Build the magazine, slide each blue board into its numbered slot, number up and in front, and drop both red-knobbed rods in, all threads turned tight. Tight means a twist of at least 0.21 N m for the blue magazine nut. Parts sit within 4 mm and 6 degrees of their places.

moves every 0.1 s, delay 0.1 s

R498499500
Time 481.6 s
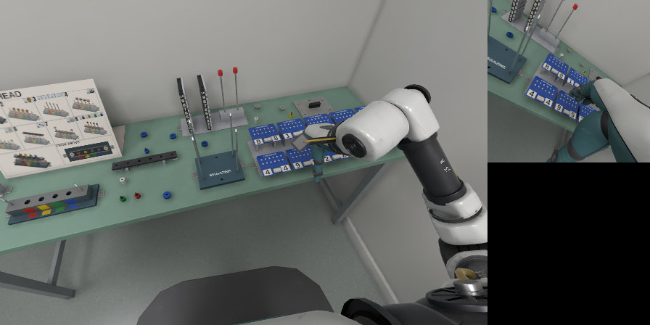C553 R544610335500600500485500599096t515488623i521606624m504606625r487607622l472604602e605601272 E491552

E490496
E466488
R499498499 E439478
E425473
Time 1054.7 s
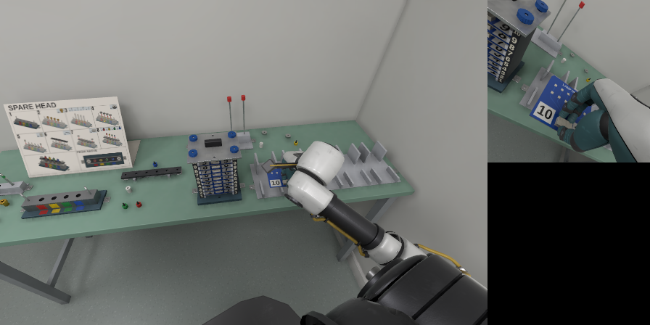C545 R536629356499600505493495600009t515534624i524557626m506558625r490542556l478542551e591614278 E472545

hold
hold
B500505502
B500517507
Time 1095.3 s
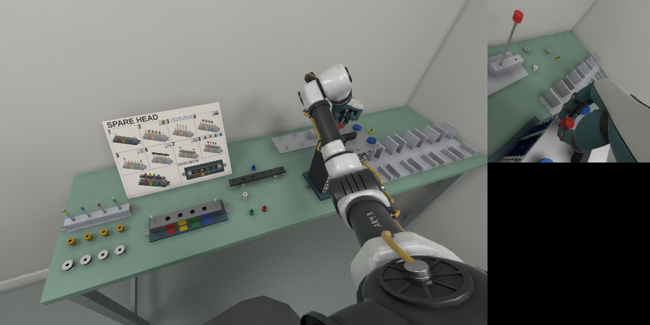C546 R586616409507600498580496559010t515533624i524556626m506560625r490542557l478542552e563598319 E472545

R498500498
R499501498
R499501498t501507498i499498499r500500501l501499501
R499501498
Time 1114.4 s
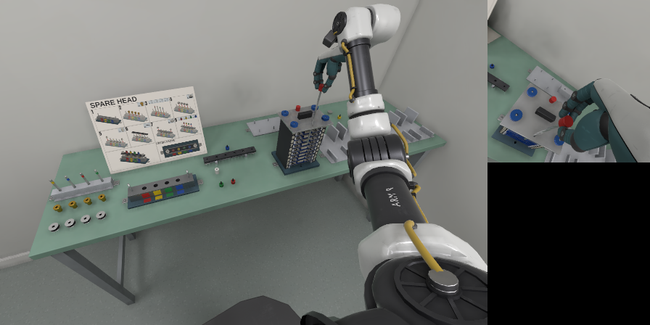C546 R565588415499600500468500595011t515533624i524558625m506559625r490543558l479541552e570582325 E472545

R500525498l500501499
R500522498
R500520498i498494498
R499519498
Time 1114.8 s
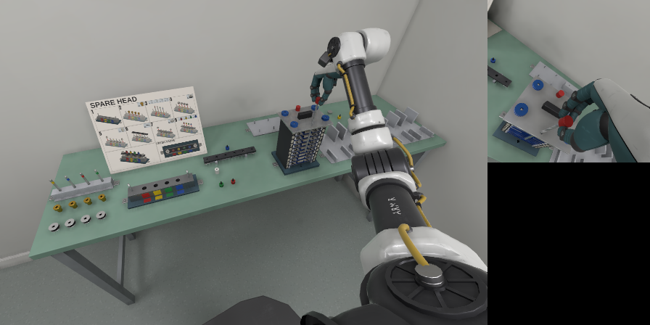C546 R565598415499600500468500595011t515533624i524558625m506559625r490543557l478542551e573586322 E472545

R499517497m500496498r500501499
R500515497t502509497
R500513498
R500512498m500497499
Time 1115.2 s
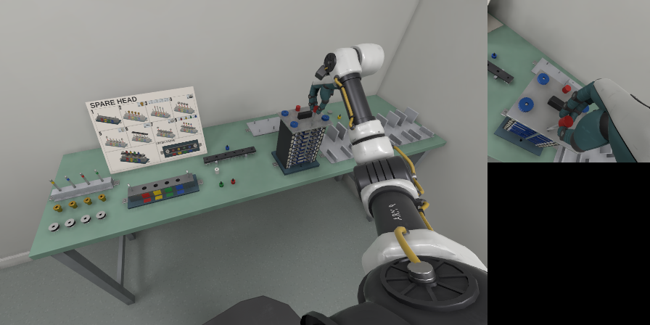C546 R565605415499600500468500595011t515533624i523559625m506559624r490543556l478542551e574589319 E472545

R499512498
R499510498
R499509498
R499508498
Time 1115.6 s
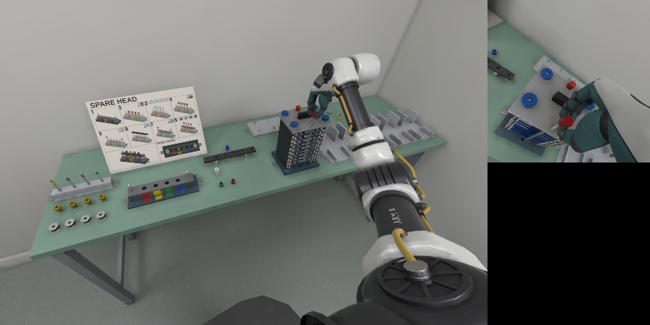C546 R565611415499600500468500595011t515533624i523559625m506559625r490543556l478542551e575591318 E472545

R500507498
R500506498
R500503498
hold
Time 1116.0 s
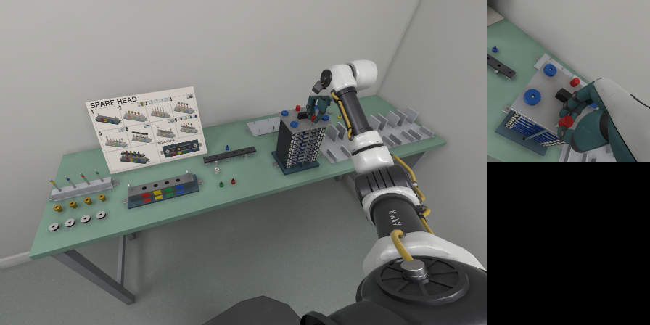C546 R565614415499600500468500595011t515533624i523559625m506559625r490543556l478542551e575593317 E472545

R499498498
hold
hold
R500499498500500501500
R500501498500500502500
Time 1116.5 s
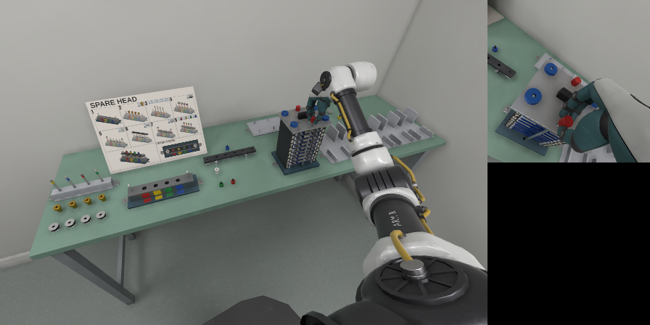C546 R565615415498600500468500595011t515533624i523559625m506559625r490543556l478542551e575593317 E472545

R501502498
R500502498501500501500
Rt500509498
hold
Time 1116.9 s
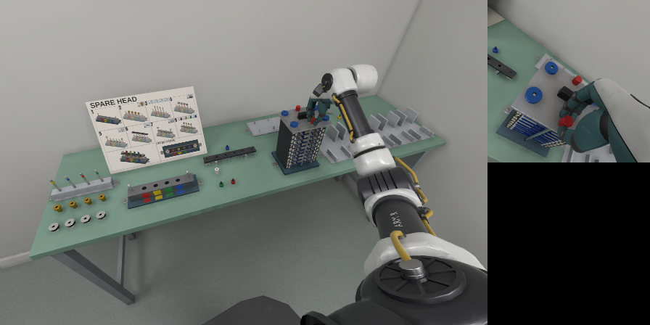C546 R566616415497600500468499595011t515533624i523559625m506559625r490543556l478542551e576593316 E472545

hold
hold
R499498498
R499499498
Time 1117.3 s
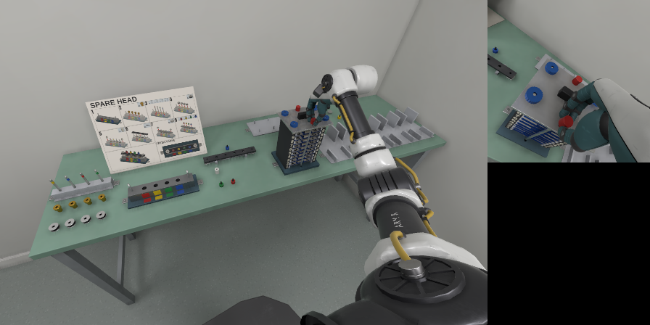C546 R566616415497600500468499595011t514533624i523559625m506559625r490543556l478542551e576593316 E472545

R499501498
R500501498
R500501498
R500500498
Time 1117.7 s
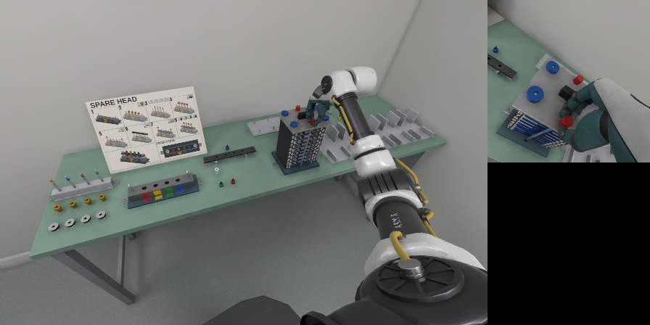C546 R566617415497600500468498595011t514533624i523559625m506559625r490543556l478542551e577593316 E472545

R499500498
hold
hold
hold
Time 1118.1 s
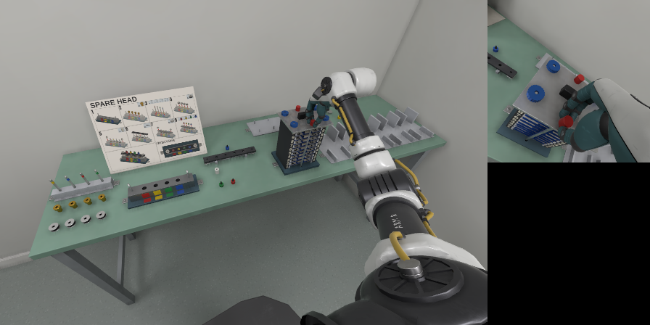C546 R565618415497600500468499595011t514533624i523559625m506559625r490543556l478542551e577594316 E472545

R500500498
R500502498
R500502498
Rt502509497m500496498
hold
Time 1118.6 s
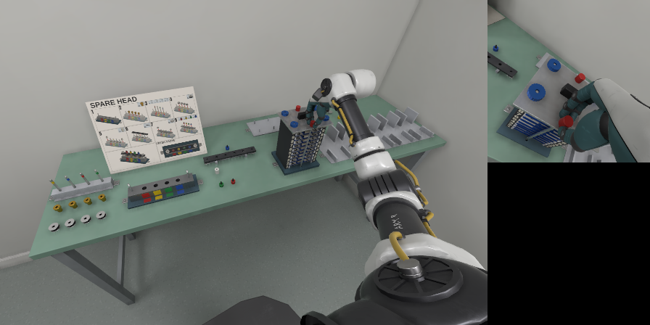C546 R566619415497600500468498595011t514533624i523558625m506559625r490543556l478542551e577594315 E472545

hold
Rt501505499i500497499m500498499
Rt500501500i500499500m500500501
Rt500498500i500502500m500502500
